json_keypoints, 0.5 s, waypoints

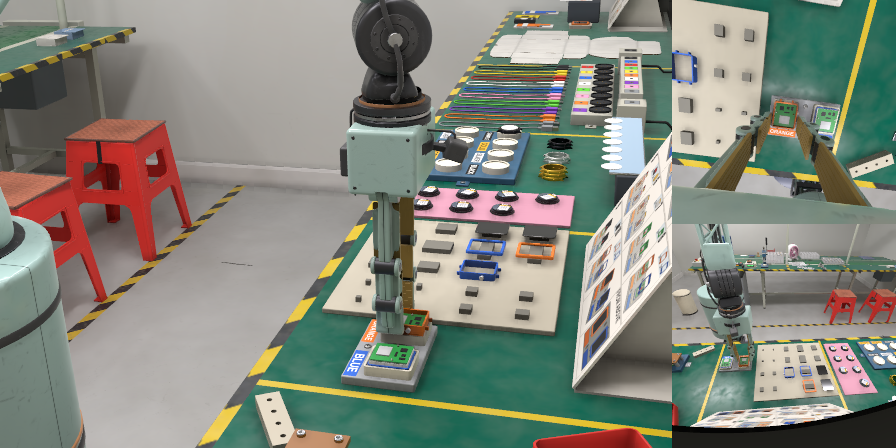R 206 -516 855, 0 0 -100, -100 0 0, 51. Camera -788 -753 1371, 89 28 -37, 28 -96 -4
{"arm": {"points": [205.6, -516.2, 974.8, 241.4, -516.3, 854.9, 170.1, -516.4, 854.8]}}

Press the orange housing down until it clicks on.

{"arm": {"points": [205.7, -531.2, 986.8, 241.6, -531.0, 866.9, 170.3, -530.8, 866.7]}}
